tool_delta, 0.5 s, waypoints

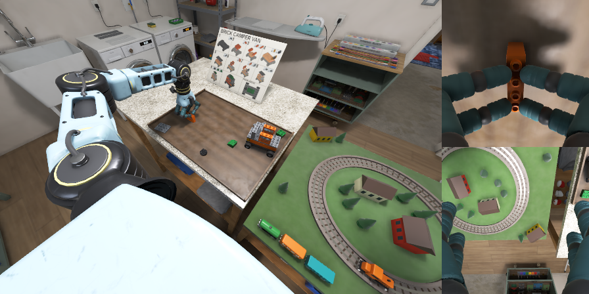R 444 108 194, 0 100 0, -76 0 65, 112, tips 19 -66 131, 19 66 131, -19 66 131, -19 -66 131. L -158 492 572, 1 100 0, 60 -1 80, 6, tips 19 11 108, 19 -11 108, -19 -11 108, -19 11 108. Base. Head 40 53. Camera 1409, 0 80 60, 100 0 0

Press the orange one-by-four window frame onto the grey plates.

R500501500i500500500m500500500 L462508413500500514494t500496498i500507496m500507496r500493495 B500500500
